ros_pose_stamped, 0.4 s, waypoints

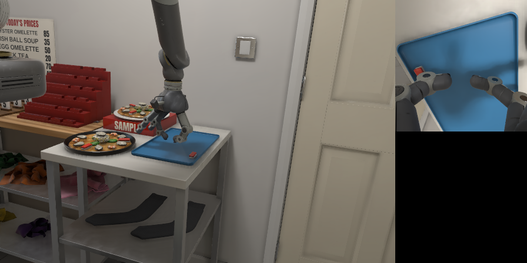R 538 -216 52, 0 0 -100, 24 97 0, 28, tips 0 -27 157, 30 124 157, 0 24 161, -30 124 157. Base. Camera -378 -673 379, 90 35 -27, 38 -92 6
pose: {position: {x: 0.5381, y: -0.2164, z: 0.0522}, orientation: {x: -0.121, y: -0.993, z: -0.002, w: 0.002}}
gripper: {position: 0.0278}
thumb: {thumb_x: 0.0000, thumb_y: -0.0267, thumb_z: 0.1575}
index: {index_x: 0.0303, index_y: 0.1242, index_z: 0.1571}
middle: {middle_x: 0.0000, middle_y: 0.0244, middle_z: 0.1606}
ring: {ring_x: -0.0303, ring_y: 0.1244, ring_z: 0.1570}
base: {forward: 0.0000, left: 0.0000, turn_left: 0.000}

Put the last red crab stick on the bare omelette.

pose: {position: {x: 0.5413, y: -0.2996, z: 0.0365}, orientation: {x: 0.059, y: -0.998, z: -0.001, w: -0.001}}
thumb: {thumb_x: 0.0000, thumb_y: -0.0266, thumb_z: 0.1575}
index: {index_x: 0.0303, index_y: 0.1241, index_z: 0.1571}
middle: {middle_x: 0.0000, middle_y: 0.0245, middle_z: 0.1605}
ring: {ring_x: -0.0303, ring_y: 0.1237, ring_z: 0.1569}
base: {forward: 0.0001, left: 0.0000, turn_left: -0.001}
